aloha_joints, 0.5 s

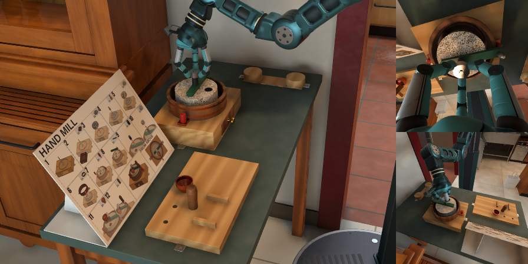R joints 33 38 72 33 -88 127, 558 -241 990, -1 1 -100, -90 -43 1, 27, tips 0 -23 152, 18 10 152, -19 11 152. Torso joints 775. Base. Camera 504 1232 1785, 3 -82 -57, -100 0 -6
[0.581, 0.669, 1.258, 0.582, -1.533, 2.217, 0.18, 0.000, -0.023, 0.152, 0.018, 0.010, 0.152, -0.019, 0.011, 0.152, 0.775, 0.000, 0.000, 0.000]

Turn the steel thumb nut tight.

[0.501, 0.575, 1.434, 0.178, -1.334, 2.888, 0.22, 0.000, -0.026, 0.152, 0.020, 0.012, 0.152, -0.022, 0.013, 0.152, 0.775, 0.000, 0.000, 0.000]
